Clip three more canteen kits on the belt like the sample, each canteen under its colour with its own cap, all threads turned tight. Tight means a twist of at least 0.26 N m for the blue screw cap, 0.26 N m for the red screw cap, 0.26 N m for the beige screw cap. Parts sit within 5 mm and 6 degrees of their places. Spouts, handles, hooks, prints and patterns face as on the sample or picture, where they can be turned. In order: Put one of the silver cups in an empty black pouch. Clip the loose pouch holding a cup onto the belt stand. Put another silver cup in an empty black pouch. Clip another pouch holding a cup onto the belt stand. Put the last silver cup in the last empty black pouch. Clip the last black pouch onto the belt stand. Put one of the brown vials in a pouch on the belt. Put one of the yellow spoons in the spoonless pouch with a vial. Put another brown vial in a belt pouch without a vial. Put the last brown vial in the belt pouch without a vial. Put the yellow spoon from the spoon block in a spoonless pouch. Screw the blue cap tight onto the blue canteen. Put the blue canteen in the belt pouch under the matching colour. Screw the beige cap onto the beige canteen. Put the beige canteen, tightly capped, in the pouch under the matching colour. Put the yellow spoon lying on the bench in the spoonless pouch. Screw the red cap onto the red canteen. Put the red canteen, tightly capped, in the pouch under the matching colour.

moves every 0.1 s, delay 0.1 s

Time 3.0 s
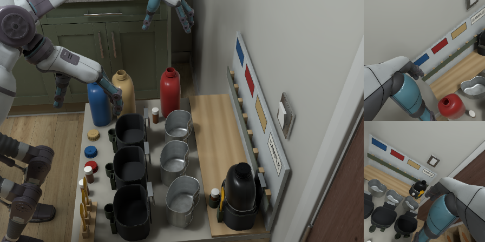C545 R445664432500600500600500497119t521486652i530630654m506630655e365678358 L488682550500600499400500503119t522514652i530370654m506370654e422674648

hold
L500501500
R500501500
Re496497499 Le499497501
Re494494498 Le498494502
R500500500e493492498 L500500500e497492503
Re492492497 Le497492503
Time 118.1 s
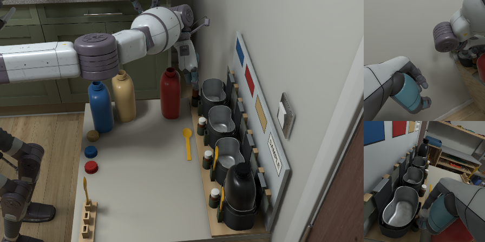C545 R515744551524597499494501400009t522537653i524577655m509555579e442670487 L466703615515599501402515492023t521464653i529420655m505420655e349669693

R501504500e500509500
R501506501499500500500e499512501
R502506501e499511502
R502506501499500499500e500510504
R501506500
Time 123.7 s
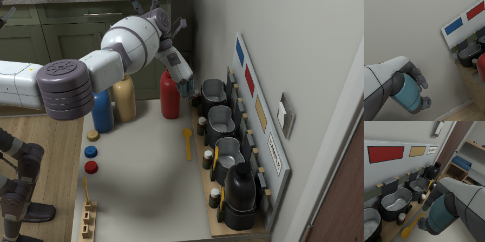C545 R504722508515599507546499411011t522536653i523580654m509554593e434652427 L466703615515599501402515492023t521464653i529420655m505420655e349669693

R469496451498482504500
R467498451498482503500
R466499453498482503500
R464500453498482503500
R463500454498483503500e447501447
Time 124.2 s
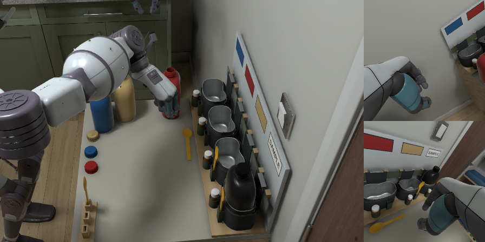C545 R488719483509599507572498430012t522535653i523580654m509554593e415649395 L466703615515599501402515492023t521464653i529420655m505420655e349669693

R462500455498484502500
R461499457499484502500
R459500458498484502500
R459500458498484502500
R457500460498485502500
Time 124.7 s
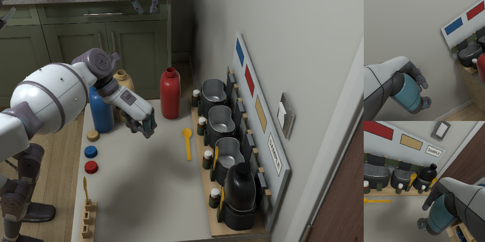C545 R470719461504600505589498454012t522535653i523580654m509554593e387653369 L466703615515599501402516492023t521464653i529420655m505420655e349669693

R456500461498485502500e426518467
R455500462498485501500e423520473
R455500463498486501500
R455502464498486501500
R459504467498487501500
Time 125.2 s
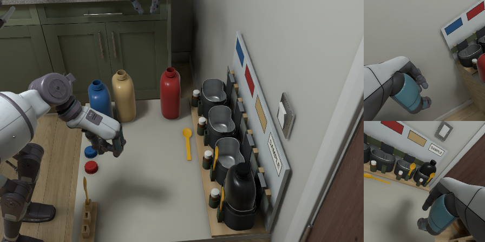C545 R448719440502600501598498479012t522535653i523580654m509554593e350663353 L466703615515599501402516492023t521464653i529420655m505420655e349669693

R465509471499489501500
R477515481499493501500
R490517491e479511501
R498512498500499501500e495506501
hold
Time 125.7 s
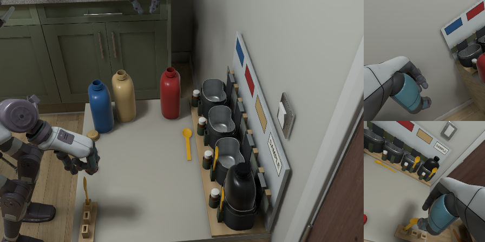C545 R433724428502600499600498494012t522535653i523580654m509554593e322673349 L465703615516599501402516492023t521464653i529420655m505420655e349669693

hold
hold
R500509499
R500517499
R500523498
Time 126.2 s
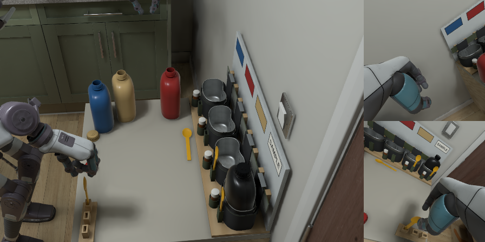C545 R434726428501600499600499495012t522535653i523580654m509554593e322674349 L465703615515599501402516492023t521464653i529420655m505420655e349669693

R500521499
R500520499t500504500i500497500
R500517500
R500511500
Rt499503500i500497500
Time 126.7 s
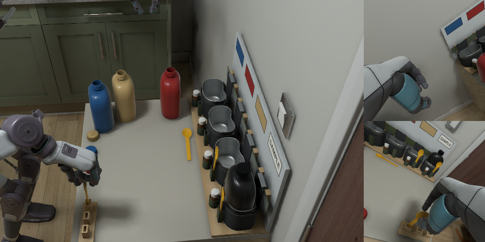C545 R434737427501600499600499495008t522538653i523578654m509554593e322674349 L466703615515599501402515492023t521464653i529420655m505420655e349669693

hold
Rt500503500i500497500
Rt500503500i500497500
Rt500503500i500497500
Rt500503500i500497500
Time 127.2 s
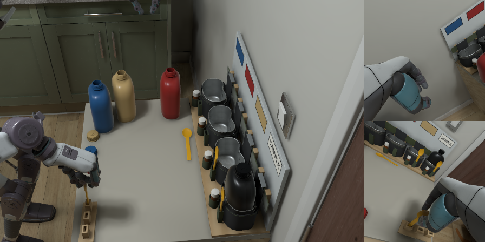C545 R434738427501600499600499495002t521542653i524574655m508554593e322674349 L466703615515599501402515492023t521464653i529420655m505420655e349669693

Rt500503500i500496500
Rt500503500
Rt500503500i501496500
Rt500499500i500499500
Rt501504499i501496499m500500499
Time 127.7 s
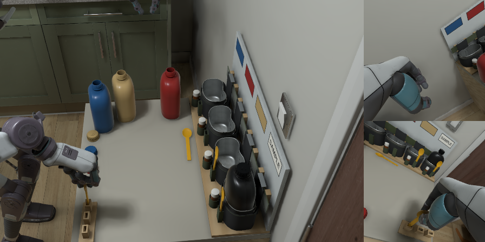C545 R434738427501600499600499495000t521546653i524570655m508554593e322674349 L466703615515599501402515492023t521464653i529420655m505420655e349669693

Rt501509497i501491497m500499496
R500495500t501513495i502488495
R500486500500501499500t501512496m500500496
R500478501500502499500t501513496i502488496m500500496
R501474502500503499500m500500496
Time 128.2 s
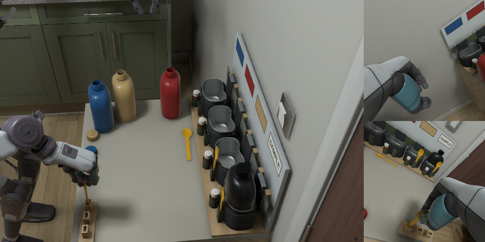C545 R434736427501600499600499494000t522548652i525568654m508554588e322674349 L466703615515599501402515492023t521464653i529420655m505420655e349669693

R507476510500502499500m500500496
R517483521m500500496
R526490532
R533494541500499500500t502512496m500500497e568475506 Le500500501
R536495545e573472511
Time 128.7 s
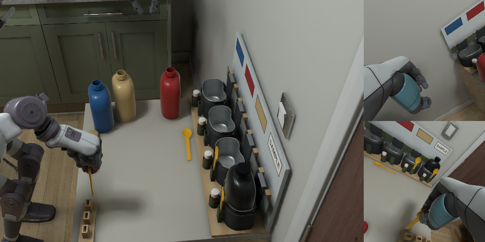C545 R439726435503600500600497492000t521548652i525569655m509554582e334670350 L465703615515599501402516492023t521464653i529420655m505420655e349669693

R537494547500499499500m500501498e574471517
R536495547500499499500e572476522
R537493546
R537494546500499499500
R537495546500499499500
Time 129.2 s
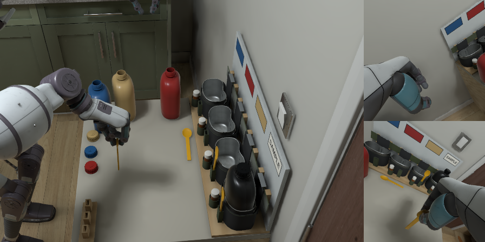C545 R456723458503600499600497493000t521548652i525568655m509555580e370657360 L466703615515599501402516492023t521464653i529420655m505420655e349670693

R537495546
R537494546500499499500e553487535
R536494546500498499500e549487537
R536493546500498498500e546489539
R536494546e543490540
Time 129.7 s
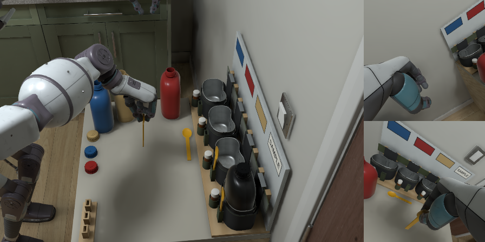C545 R474720482504600499600496495000t521548652i525568655m509555580e398650378 L466703615515599502402515492023t521464653i529420655m505420655e349670693

R537494546
R537495546500499499500
R537494546
R536495546501498498500e532498543
R536494546e530498545
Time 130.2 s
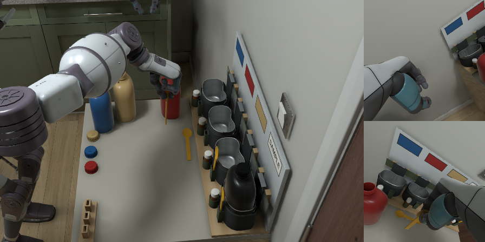C545 R492717505504600499600496497000t521548652i525568655m509555580e418647400 L466703615515599501402515492023t521464653i529420655m505420655e349670693

R537494546e528496547
R537494546500499498500
R536497543
R533504537
R528510526500499499500
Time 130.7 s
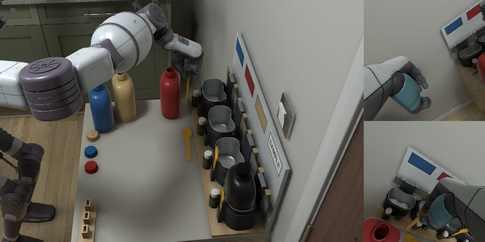C545 R509715529506600500600494499000t521548652i525568655m509555580e431646424 L466703615515599501402515492023t521464653i529420655m505420655e349669693

R520514513
R512513503
R505508499
hold
hold
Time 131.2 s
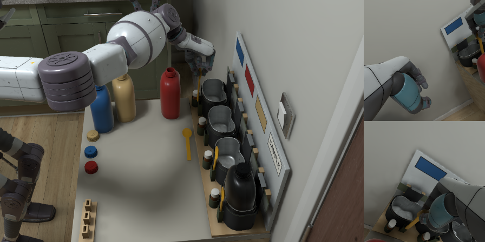C545 R518720537506600500600494499000t521548652i525568655m509555580e436650434 L466703615515599501402515492023t521464653i529420655m505420655e349670693

hold
R500500499500500499500
R501502499
R503504500501499499500
R503505500501498499500
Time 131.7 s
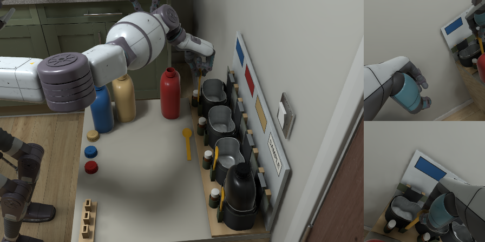C545 R518720537507600500600493500000t521548652i525568655m509555580e436650434 L466703615515599501402515492023t521464653i529420655m505420655e349670693

R504505500501498498500
R503505500
R501506500
R500506500
R500507500
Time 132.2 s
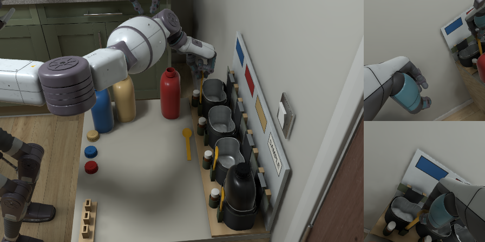C545 R520723537509600501600491502000t521548652i525568655m509555580e436652433 L466703615515599501402515492023t521464653i529420655m505420655e349670693

R500506500
hold
hold
hold
R500509500
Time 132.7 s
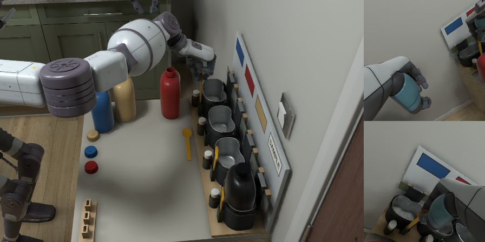C545 R520725537509600501600491502000t521548652i525568655m509555580e436653433 L466703615515599501402515492023t521464653i529420655m505420655e349670693

R501518500
R501526500
R501525500500500499500
R499521500
R499513500
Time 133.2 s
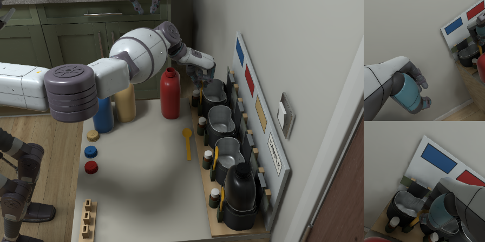C545 R520735537510600501600490502000t521548652i525568655m509555580e437658434 L466703615515599501402515492023t521464653i529420655m505420655e349670693

R500506500
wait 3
Rt501506498i501494498
Rt500499500i500499500
R500500500i500501500
hold
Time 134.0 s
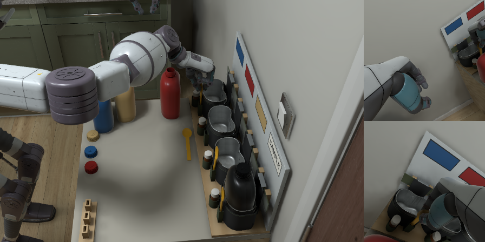C545 R520737537510599501599490502000t521547653i524569655m509555580e437660434 L466703615515599501402515492023t521464653i529420655m505420655e349670693

Rt501500500i500501500
Rt500499500i500501500
Rt500495500i499505500m500500501
Rt500491500i499509499m500499506
Rt500494501i499507500m500499505
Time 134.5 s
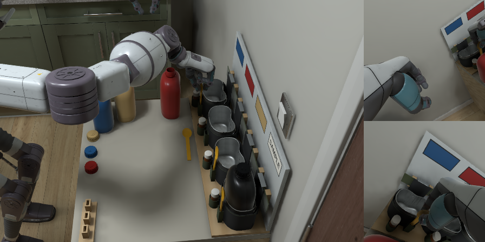C545 R520737537510599501599490502000t521544653i524572655m509555580e437660434 L466703615515599501402515492023t521464653i529420655m505420655e349670693

Ri499503500m500497506
Rm500500507
hold
Rm500502505
hold
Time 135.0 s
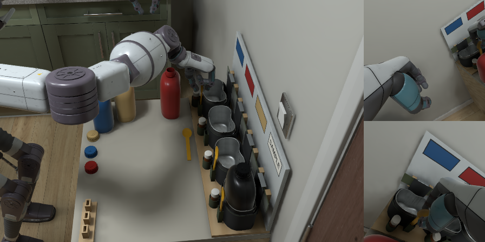C545 R520737537510599501599490502007t521538654i523578655m509553590e437660434 L466703615515599501402515492023t521464653i529420655m505420655e349670693

hold
hold
hold
hold
hold
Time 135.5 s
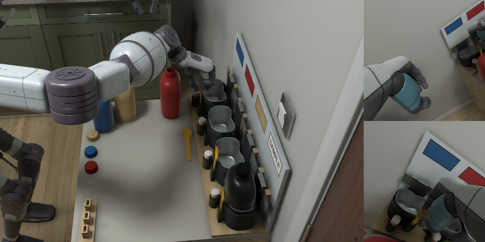C545 R520737537510599501599490502008t521538654i523578655m509554593e437660434 L466703615515599501402515492023t521464653i529420655m505420655e349670693

hold
hold
hold
hold
hold
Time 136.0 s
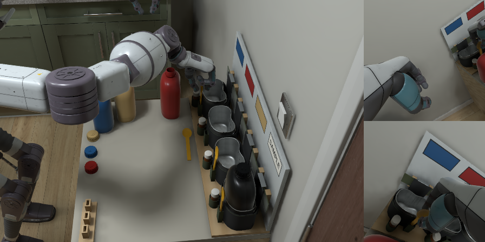C545 R520737537510599501599490502008t521538654i523578655m509554593e437660434 L466703615515599501402515492023t521464653i529420655m505420655e349670693

R501499500500499501500
R501499500500498502500t500503499i500499500
R502498501500498503500t500507499i500496500
R501498501500498503500t500506500
R501498501500498502500i500496500
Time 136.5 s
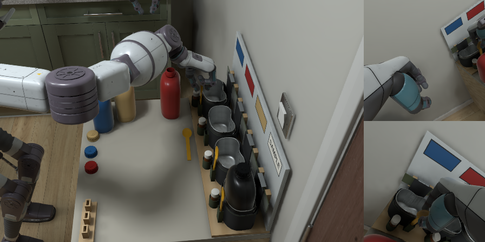C545 R520736537508600501600492503004t521541653i524577655m509554593e437660434 L466703615515599501402515492023t521464653i529420655m505420655e349670693

Rt500503500i500496500
Rt500505500i500496500
Ri501495500
Rt500505500i501495500
Rt500503499i500497499
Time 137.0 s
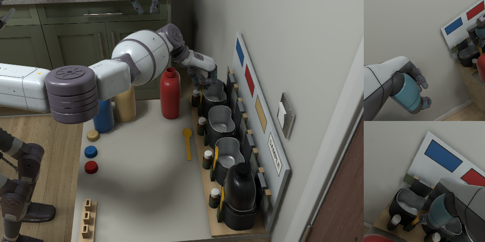C545 R520736537506600501600494505000t521547654i524571655m509554593e437659434 L466703615515599501402515492023t521464653i529420655m505420655e349670693

Rt501508497i501492497m500500497
Rt502513495i502487495m500499496
Ri502487495m500500496
Rt501514495i502486495m500500496
R500500500m500500496
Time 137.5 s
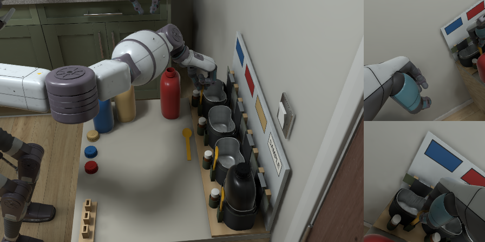C545 R520736537506600501600494505000t521549653i524569655m509554589e437659434 L466703615515599501402515492023t521464653i529420655m505420655e349670693

R500499500500501500500t502514495m500500496
R499497500500503499500m500500496
R499498500500504498500
R499502501500504498500m500500496
R499504501
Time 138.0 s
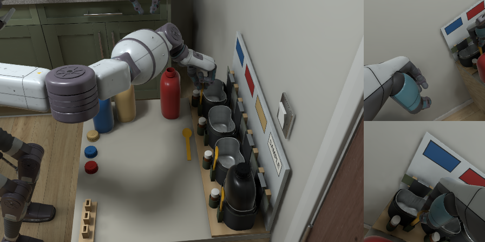C545 R520735537507600501600493502000t521549653i524569655m509554583e437659434 L466703615515599501402515492023t521464653i529420655m505420655e349670693

R500503500
Rm500501498
hold
hold
Rt502510497i502490497
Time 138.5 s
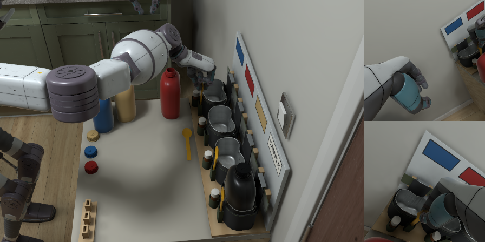C545 R520736537508600501600492500000t521549653i524569655m509555579e437659435 L466703615515599501402515492023t521464653i529420655m505420655e349670693

Rt501503499i501496499
Rt500499500i500500499
R500500500i500501500
hold
Rt500499500i500501500
Rt500497500i499502500
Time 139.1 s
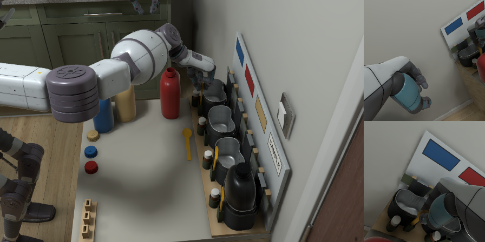C545 R520736537508600501600492500000t521547653i525572655m509555579e437659435 L466703615515599501402515492023t521464653i529420655m505420655e349670693

Rt500491500i498507500m500498504
Ri499507500m500500505
Ri499504500m500497507
Ri500501500m500500508
hold
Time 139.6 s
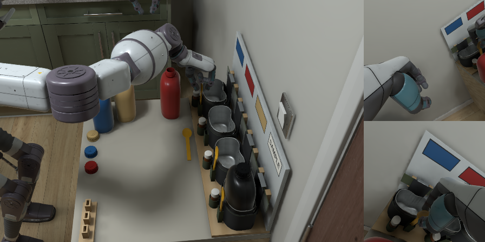C545 R520736537508600501600492500007t521539653i523578655m509554584e437659435 L466703615515599501402515492023t521464653i529420655m505420655e349670693

Rm500502504
Rm500500503
Rm500500503
hold
hold
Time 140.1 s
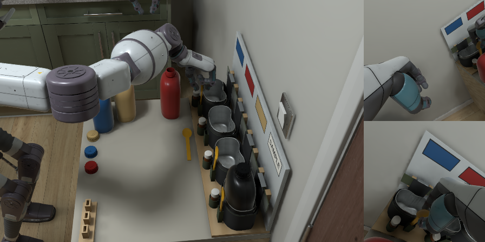C545 R520736537508600501600492500008t521538653i523579655m509554592e437659435 L466703615515599501402515492023t521464653i529420655m505420655e349670693

hold
hold
hold
hold
hold
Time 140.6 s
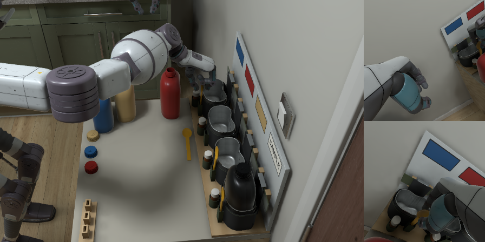C545 R520736537508600501600492500008t521538653i523579655m509554593e437659435 L466703615515599501402515492023t521464653i529420655m505420655e349670693

hold
hold
R500491500t501498500i500502500
R499480500t500497500e498486499
R500470499
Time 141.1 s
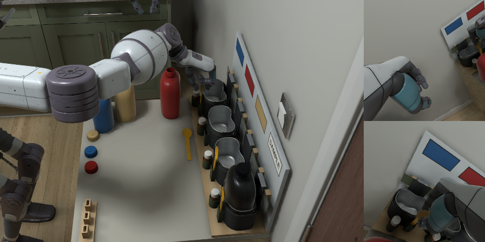C545 R520735537508600501600492500008t521538653i523579655m509554593e437659435 L466703615515599501402515492023t521464653i529420655m505420655e349670693

R500469495
R501475482500500499500
R503484467500499498500
R504491451500499496500
R505496443500498496500
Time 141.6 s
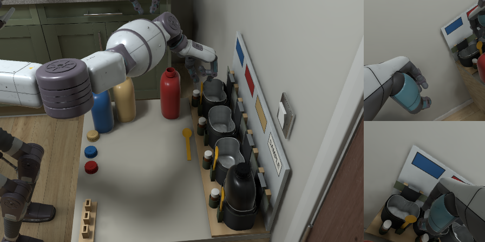C545 R521723531510600501600490500012t521535653i523580655m509554593e434652428 L466703616515599501402515492023t521464653i529420655m505420655e349669693

R505497440500499495500e477500454
R505498440500499495500e475501455
R504497441500498495500e473502456
R505497440500498496500e472504458
R505497440500498496500e471505460
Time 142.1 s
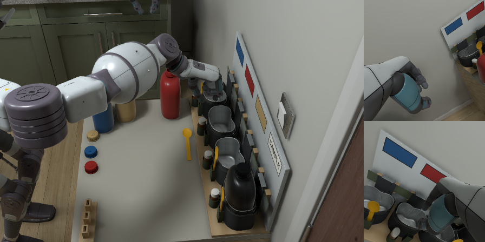C545 R525721502518598501598482503012t521535653i523580655m509554593e423653406 L466703615515599501402515492023t521464653i529420655m505420655e349670693

R505498440500499495500e471506463
R505497440500499495500e469506464
R505498441500499495500e470506467
R505501445500498496500
R504507453500499496500
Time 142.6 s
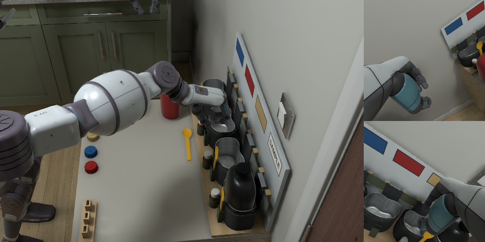C545 R528719472526596502596474505012t521535653i523580655m509554593e409655387 L466703615515599501402515492023t521464653i529420655m505420655e349670693

R503514469
R502517485
R501513497
hold
hold
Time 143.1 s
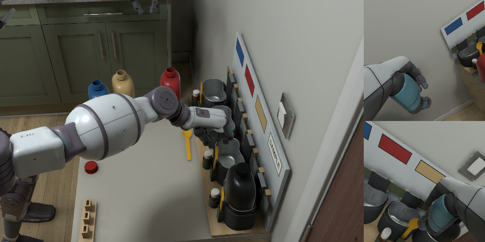C545 R530725458529596503595470506012t521535653i523580655m509554593e403660380 L466703615515599501402515492023t521464653i529420655m505420655e349670693

hold
hold
R500504501500503500500
R500509502499506499500
R499516502499507499500
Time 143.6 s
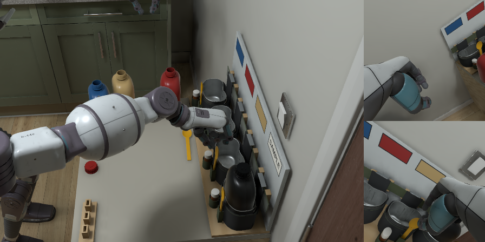C545 R530725458530595502595470505012t521535653i523580655m509554593e403660380 L466703615515599501402516492023t521464653i529420655m505420655e349670693

R499521501499506500500t500502500i500498500
R500523500t500505500i500494500e504508503
R500521500e504507503
R500513500t500504500i501494500e501503501
Rt500504500i501494500
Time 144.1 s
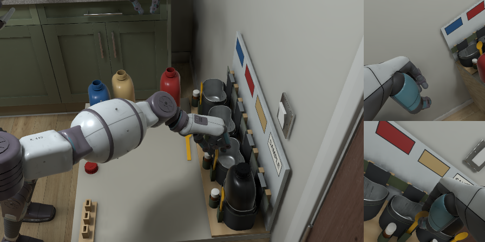C545 R530734459530595499595470498006t521539653i524576655m509554593e405664382 L466703615515599501402516492023t521464653i529420655m505420655e349669693

Rt500504500i501494500
Rt500504500i501494500
Rt500504500i501494500
Rt500499500i500497500
Rt501505498i501494497m500500499
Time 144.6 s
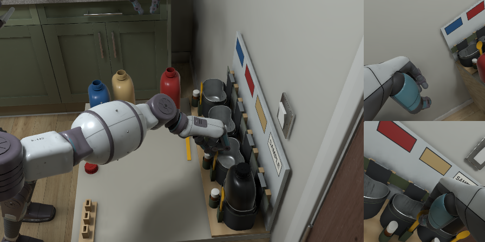C545 R530736459530595499595470498000t521544653i525568656m509554593e406665382 L466703615515599501402515492023t521464653i529420655m505420655e349669693

Rt501511496i501489495m500499496
Rt501515495i502487494
Rm500500496
Rt502513496m500500496
Rm500500496
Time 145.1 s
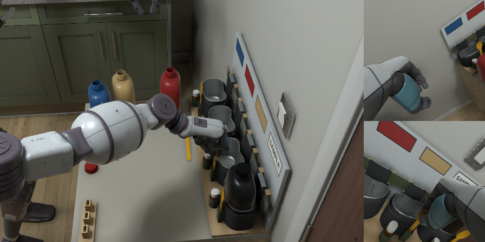C545 R530736459530595499595470498000t521545652i525566654m509554589e406665382 L466703615515599501402515492023t521464653i529420655m505420655e349669693

Rm500500496
R500500500500500499500
R500500500500499498500m500500496
R499500500
R498500500501499498500
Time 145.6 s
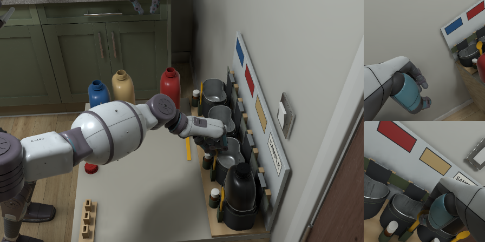C545 R530736459531595499595469499000t521545652i525566654m509554583e405665382 L466703615515599501402515492023t521464653i529420655m505420655e349669693

R498500500501498498500m500501498
R498501500
R498500500500498498500
R498500500i502488496m500501499
R499500500500499498500
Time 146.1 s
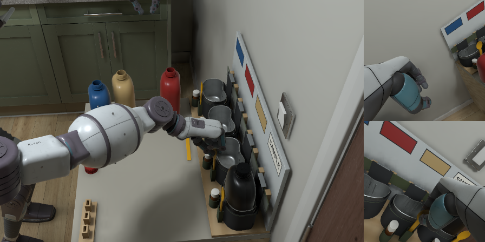C545 R529736459533594500594467501000t521545652i525566654m509555579e404666381 L466703615515599501402515492023t521464653i529420655m505420655e349669693

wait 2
R500500500
hold
Rt502509497i502490496
Rt501503499i501497499
Rt500499500i500501500
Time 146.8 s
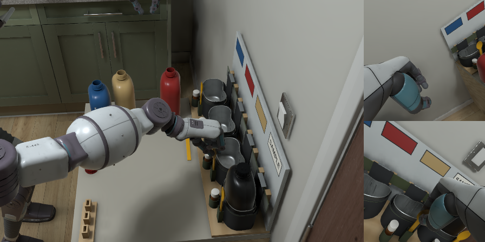C545 R529736459535594501594465501000t521545652i525567655m509556579e403667380 L466703615515599501402515492023t521464653i529420655m505420655e349669693

R500499500
Rt500499500i499500500
Rt500499500i500501500
Rt500497500i500503500
Rt500492500i499509499m500499503
